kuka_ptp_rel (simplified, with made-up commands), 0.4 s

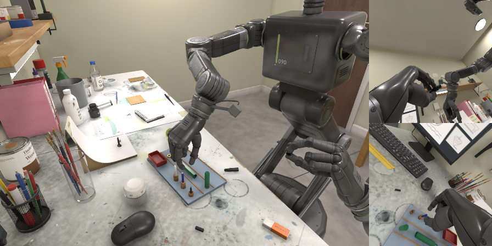R joints 89 3 -93 65 52 -69 70, 620 60 106, 0 0 -100, 100 2 0, 7, tips 15 31 124, 15 62 125, 7 44 74, -10 40 66, -21 39 60. L joints 23 51 -25 78 4 73 68, 478 272 204, 37 -93 -5, -4 3 -100, 6, tips 15 -35 124, 25 -56 125, 6 -56 125, -11 -43 56, -22 -42 51. Torso joints 247. Base. Camera 898 478 511, -48 -73 -48, -82 57 -4

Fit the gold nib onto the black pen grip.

R: PTP_REL {A1 -3.47, A2 -5.19, A3 -0.61, A4 -8.01, A5 -2.27, A6 2.83, A7 0.06}
L: PTP_REL {A1 0.51, A2 -0.35, A3 0.02, A4 -1.12, A5 0.00, A6 1.67, A7 0.15}
L: GRIP(0.0)
